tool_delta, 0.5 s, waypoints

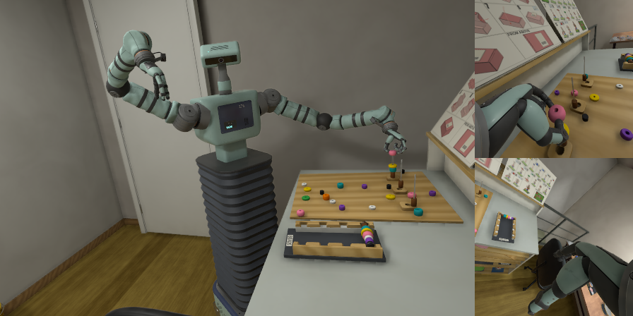R -252 52 959, 0 100 0, 52 0 -85, 81, tips 13 -10 103, 18 89 104, 3 90 105. L 619 431 1217, -43 85 -31, -59 0 81, 14, tips 14 -20 91, 14 -57 91, 5 -37 53. Base. Camera 565, -4 29 96, 99 13 0

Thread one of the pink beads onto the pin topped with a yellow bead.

R500500500500500500500 L475500538500500500502t500502500i500499500m500500500 B500500500
